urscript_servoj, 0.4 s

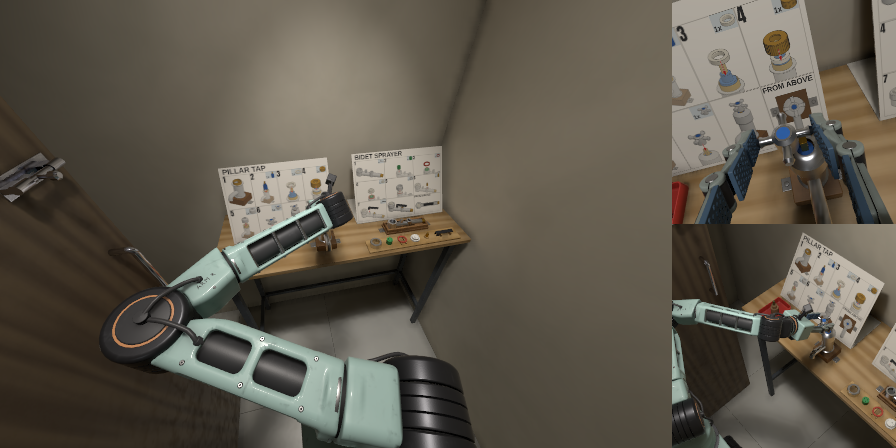R joints -71 81 -96 130 -50 -66 -72, 614 48 198, 81 2 -59, 2 -100 -1, 58. Torso joints 369. Base. Camera 2 118 673, 73 -15 -67, -20 -98 0
servoj([-1.2387, 1.4137, -1.6756, 2.2602, -0.8776, -1.1469, -1.2552])
rq_move(148)
set_torso([0.369])
set_base([0.000, 0.000, 0.0000])

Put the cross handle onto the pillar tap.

servoj([-1.1865, 1.4222, -1.6594, 2.2496, -0.8404, -1.1711, -1.2916])
rq_move(165)
